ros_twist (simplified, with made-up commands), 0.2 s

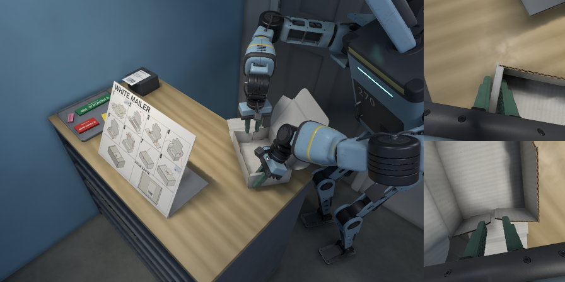R 510 -130 73, 1 -1 -100, 100 -6 1, 28. L 572 85 30, 50 5 -87, -7 -99 -9, 14. Base. Camera 864 635 836, -17 -69 -71, -97 26 -2

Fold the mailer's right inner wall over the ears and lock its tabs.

right_twist: {linear: {x: 0.000, y: 0.000, z: 0.000}, angular: {x: 0.00, y: 0.00, z: 0.00}}
right_gripper: {position: 0.029}
left_twist: {linear: {x: 0.000, y: 0.001, z: -0.043}, angular: {x: -0.01, y: 0.00, z: -0.01}}
left_gripper: {position: 0.009}
cmd_vel: {linear: {x: 0.000, y: 0.000}, angular: {z: 0.00}}
